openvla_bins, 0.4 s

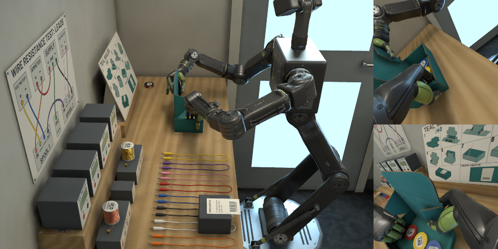R -51 -165 2009, 13 94 -33, -99 9 -13, 14, tips 16 20 125, 21 50 124, 4 49 123, -13 50 122, -27 89 109. L 53 7 1921, -1 85 53, -9 52 -85, 3, tips 15 -35 124, 18 -53 125, 5 -54 124, -12 -54 121, -28 -53 109. Base. Camera 1051, 0 -85 -53

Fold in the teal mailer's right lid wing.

128 128 128 128 128 128 0 128 139 124 127 122 125 129 125 127 128 128 128 128 126 128 128 128 128 128 128 128 0 128 128 128 128 128 128 128 128 128 128 128 128 128 128 128 128 128 128
